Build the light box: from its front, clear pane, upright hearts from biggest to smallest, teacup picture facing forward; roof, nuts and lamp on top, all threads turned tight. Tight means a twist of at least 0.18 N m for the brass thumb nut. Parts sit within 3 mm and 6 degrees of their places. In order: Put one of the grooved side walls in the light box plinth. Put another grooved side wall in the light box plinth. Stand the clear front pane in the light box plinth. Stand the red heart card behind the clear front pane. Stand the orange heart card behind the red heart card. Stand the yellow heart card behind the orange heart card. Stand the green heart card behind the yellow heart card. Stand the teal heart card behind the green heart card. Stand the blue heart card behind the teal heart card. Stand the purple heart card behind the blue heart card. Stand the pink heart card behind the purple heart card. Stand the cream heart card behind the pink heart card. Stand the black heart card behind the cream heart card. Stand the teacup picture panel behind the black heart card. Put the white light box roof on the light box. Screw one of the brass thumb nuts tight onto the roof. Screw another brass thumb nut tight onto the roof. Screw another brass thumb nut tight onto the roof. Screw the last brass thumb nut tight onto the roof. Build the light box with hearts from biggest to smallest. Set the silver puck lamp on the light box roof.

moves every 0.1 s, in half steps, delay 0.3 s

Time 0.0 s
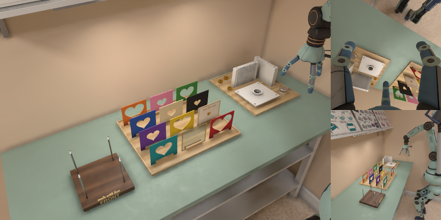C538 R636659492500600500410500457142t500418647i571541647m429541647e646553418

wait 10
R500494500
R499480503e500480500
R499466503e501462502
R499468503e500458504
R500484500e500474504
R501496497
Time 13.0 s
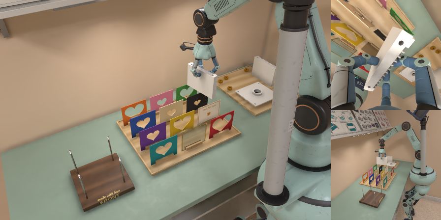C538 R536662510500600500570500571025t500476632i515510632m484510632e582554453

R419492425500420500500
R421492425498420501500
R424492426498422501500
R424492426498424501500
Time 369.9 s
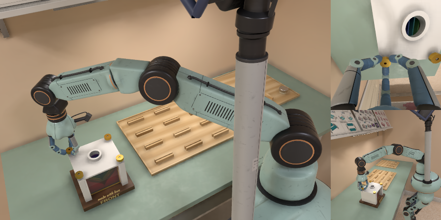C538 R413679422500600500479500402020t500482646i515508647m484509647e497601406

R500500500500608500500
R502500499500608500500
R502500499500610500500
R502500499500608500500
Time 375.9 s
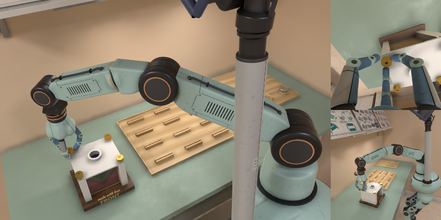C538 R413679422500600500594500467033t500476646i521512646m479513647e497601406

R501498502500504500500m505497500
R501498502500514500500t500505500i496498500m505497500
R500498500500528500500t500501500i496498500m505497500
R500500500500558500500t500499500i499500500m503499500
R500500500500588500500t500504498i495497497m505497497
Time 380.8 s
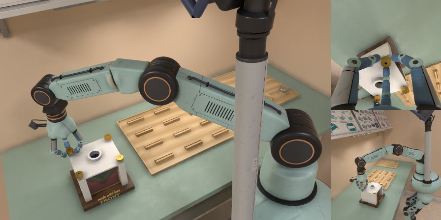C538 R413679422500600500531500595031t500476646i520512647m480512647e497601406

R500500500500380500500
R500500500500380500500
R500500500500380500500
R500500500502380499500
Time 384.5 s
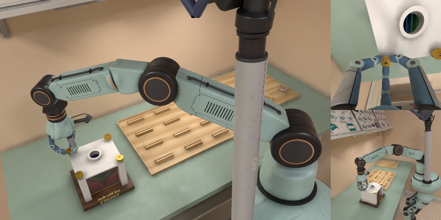C538 R413680422500600500470500404020t500482646i516508646m485508646e496601406

R499498498500606500500
R499498498500606500500
R499498498500606500500
R499498498500606500500
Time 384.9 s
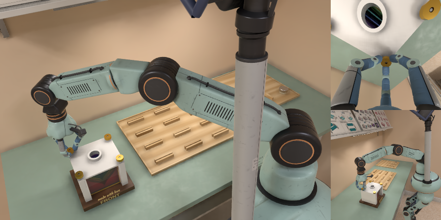C538 R413680423500600500412500453020t500482646i516509646m485508646e496601407

R500498500501606502500
R500498500501606502500
R500498500500606500500i487493493m513495494
R498498501498608501500
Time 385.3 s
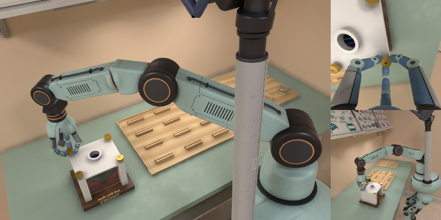C538 R413680423501600500408501539019t500482646i516508646m485508646e496601406

R498498501499606503500
R498498501501606502500
R500498500500606500500
R500498500500608500500
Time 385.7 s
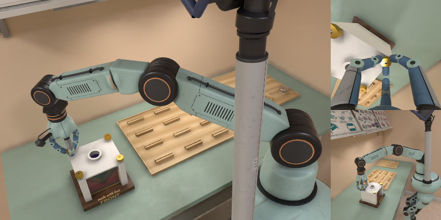C538 R413680423500600499464501593020t500482646i516508646m485508647e497601407

R501498502500606500500
R499498503500606500500
R501498502501604502500
R501498502501608502500
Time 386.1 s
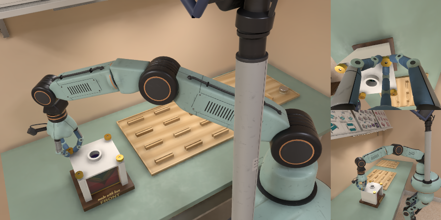C538 R413680422500600500532500595020t500482646i516508646m485509646e497601407

R501498502500606500500
R501498502500596500500
R501498502500558500500
hold
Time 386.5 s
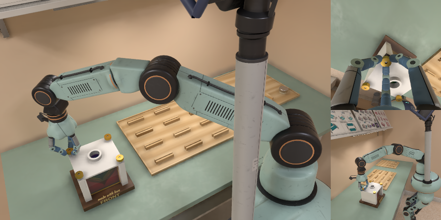C538 R413680422499600500590501544020t500482646i517508646m485509647e497600407

hold
Ri487494494m511496495
Rt500505498i494497497m506498497
R501498502500496500500t500499500i501500500m499500500
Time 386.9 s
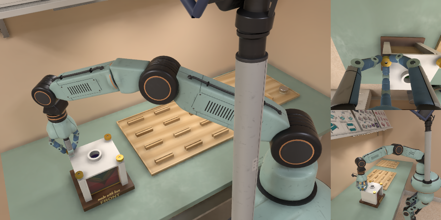C538 R413680422500600500600500500020t500482646i517508646m485509647e497600406

R501498502500486500500t500497500i502501500m498501500
R503498501500470500500t500496500i504502500m497502500
R501498502500434500500t500495500i504503500m495504500
R501500502502400499500i503503500m495503500
R500502500502384499500t500498500m497502500
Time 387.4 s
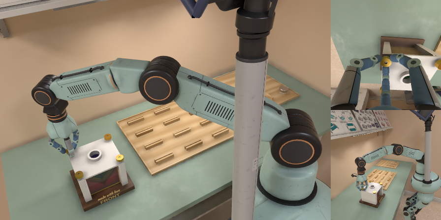C538 R413679422500600500599500511025t500479647i518509647m483510647e497600407

R499500498500380500500i500501500
R500500500500382500500
R501500502500380500500
R500500500500380500500
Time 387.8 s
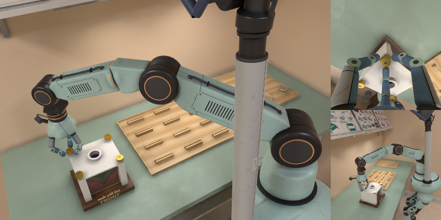C538 R413679422500600500561500579033t500476647i521512647m479512647e497601407

R500500500500378500500
R500500500500380500500
R500500500502380499500
R500500500502380499500
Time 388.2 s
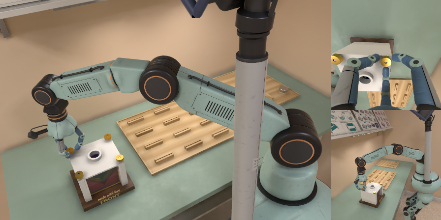C538 R413679422500600500476500597033t500476647i521512647m479513647e497600407

R500500500499380498500
R500500500499382498500
R500500500500380500500
R502500499500378500500
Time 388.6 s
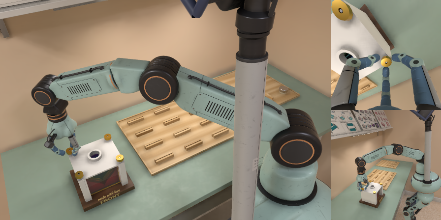C538 R413679422500600500409500542033t500476647i521512647m479513647e497601407

R500500500502380499500
R500500500502380499500
R500500500500380500500
R500500500500380500500
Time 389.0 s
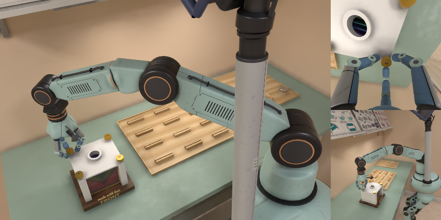C538 R413679422500600500406500465033t500476647i521512647m479513647e497601407

R500500500500380500500
R499500498500382500500
R500500500502380499500
R500500500502380499500
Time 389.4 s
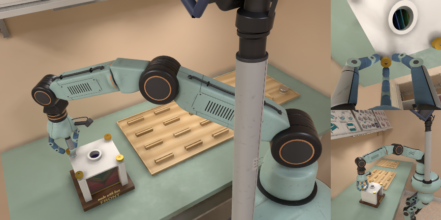C538 R413679422500600500479500402033t500476647i521512647m479513647e497600406

R500500500500380500500
R500500500500380500500
R500498500500390500500
R500500500500432500500
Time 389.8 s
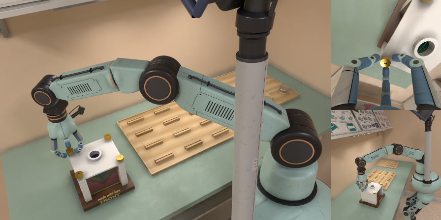C538 R413679422500600500555500416033t500476647i521512647m479513647e497600406

R500500500500474500500
hold
R500500500
Rt500505500i495498500m505497500
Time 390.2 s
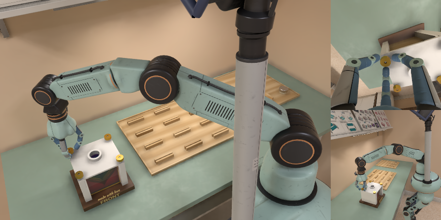C538 R413679422500600500594500466033t500476647i521512647m479513647e497600406

R498502501500502500500
R498502501500504500500t500505500i495497500m505497500
R498502501500512500500t500505500i495497500m505497500
R500500500500528500500t500505500i500499500m505497500
R500500500500560500500t500502499i496498498m504497498
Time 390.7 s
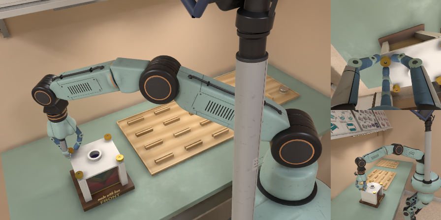C538 R413680422500600500594500466025t500480647i518511647m482510647e497601407

R500500500500588500500t500505497i491496495m508494495
R500502500500602500500t500507496i488495494m509493494
R500500500500606500500t500509496i488494494m510492494
R500498500500608500500t500509496i487494494m511492494
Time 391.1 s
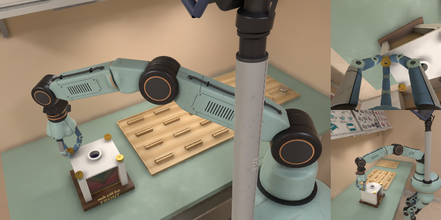C538 R413679422500600500583500445022t500482647i517509647m485510648e497601406

R500498500500606500500
R500498500500604500500
R501498502500606500500i488494494m511491493
R501498502500606500500
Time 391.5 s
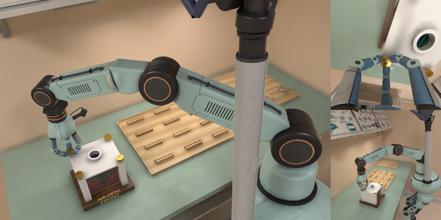C538 R413680422500600500520500402020t500482646i516509646m485510647e497601406

R500498500500606500500
R500498500501604502500
R500498500501606502500
R500498500498606501500
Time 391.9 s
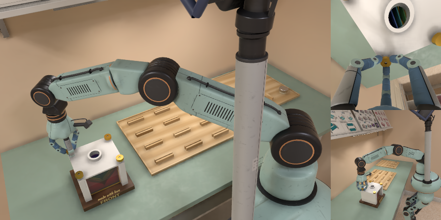C538 R413680422501600501436501423020t500482646i516509646m486510646e496602406

R501498502498606501500
R500498500500604500500
R502498499500606500500m510491494
R502498499500606500500
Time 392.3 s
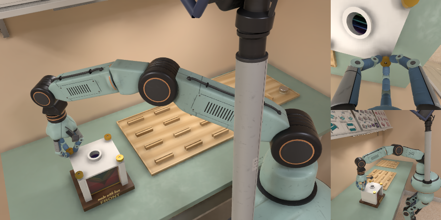C538 R413680422500600500400500491020t500482646i516509646m486509646e496602406

R500498500500608500500
R500498500501606502500
R500498500501608502500
R500498500499608503500
